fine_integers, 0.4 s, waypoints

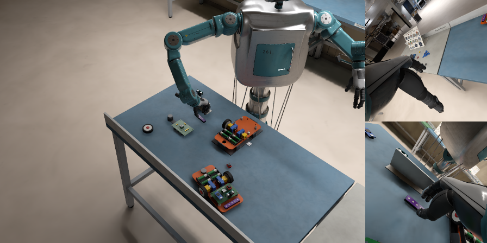R 235 -387 43, 0 1 -100, -58 82 1, 30, tips 15 24 124, 23 69 125, 6 70 125. L 467 280 327, 0 0 -100, -100 0 0, 96, tips 15 12 123, 21 -106 124, 4 -106 125. Base. Camera 1694 -547 1389, -72 3 -69, 4 100 0
23509,-38686,4333,9498,-29934,-149,3046,1501,2415,12420,2347,6948,12510,625,6974,12508,46724,27973,32709,-22216,22212,-6,9600,1521,1199,12310,2118,-10566,12424,411,-10619,12530,0,0,0

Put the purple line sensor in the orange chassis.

23034,-38778,1801,9310,-29948,-184,2469,1501,2765,12420,2346,6857,12512,625,6774,12508,46733,27957,32703,-22220,22206,0,9600,1521,1199,12310,2118,-10566,12424,411,-10620,12530,-8,-10,-2
